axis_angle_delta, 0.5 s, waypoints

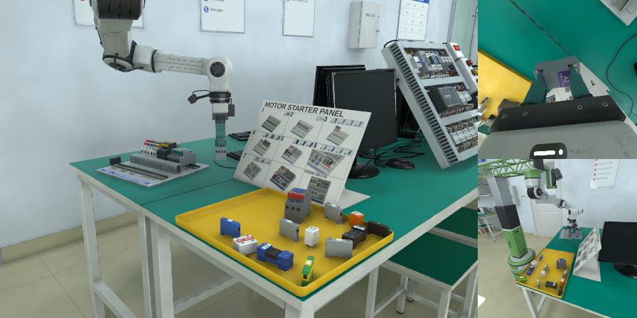R 671 59 156, 0 -1 -100, 62 79 0, 44. Base. Camera -68 -880 418, 63 73 -26, 75 -66 0

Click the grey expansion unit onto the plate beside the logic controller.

position: 2.4 17.9 -4.3; rotation: 0.02 0.00 -1.00 34.7; gripper: 3.4
base: 0.0 0.0 0.0
